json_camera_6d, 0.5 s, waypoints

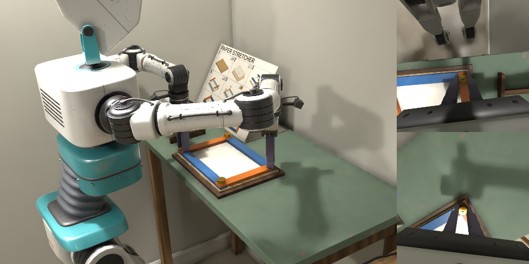R 229 93 1453, 7 90 43, -19 44 -88, 23. L -53 48 1592, 7 90 43, -52 -33 79, 23. Base. Camera 771, -7 -90 -43
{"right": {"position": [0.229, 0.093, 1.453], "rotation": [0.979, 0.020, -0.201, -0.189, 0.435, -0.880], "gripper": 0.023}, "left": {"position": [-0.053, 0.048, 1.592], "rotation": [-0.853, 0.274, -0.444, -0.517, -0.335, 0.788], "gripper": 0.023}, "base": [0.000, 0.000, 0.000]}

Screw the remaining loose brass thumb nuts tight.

{"right": {"position": [0.229, 0.093, 1.453], "rotation": [0.294, 0.391, -0.872, -0.953, 0.188, -0.237], "gripper": 0.017}, "left": {"position": [-0.052, 0.049, 1.592], "rotation": [-0.859, -0.167, 0.485, 0.508, -0.401, 0.762], "gripper": 0.018}, "base": [0.000, 0.000, 0.000]}
